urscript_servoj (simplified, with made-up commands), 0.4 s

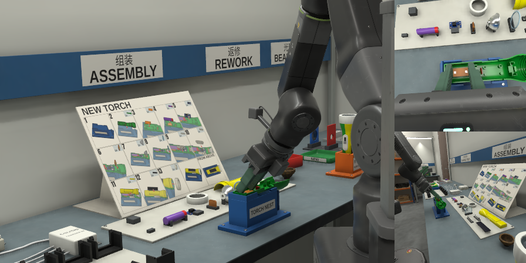R joints -26 35 115 105 18 51, 395 258 894, 36 51 -78, 82 -58 0, 29. Torso joints 478. Base. Camera -919 222 1240, 98 11 -16, 10 -99 -4
servoj([-0.4546, 0.6182, 1.9996, 1.8396, 0.3174, 0.8850])
rq_move(188)
set_torso([0.478])
set_base([0.000, 0.000, 0.0000])

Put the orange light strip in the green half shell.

servoj([-0.4482, 0.6263, 2.0003, 1.8563, 0.3240, 0.8612])
rq_move(202)
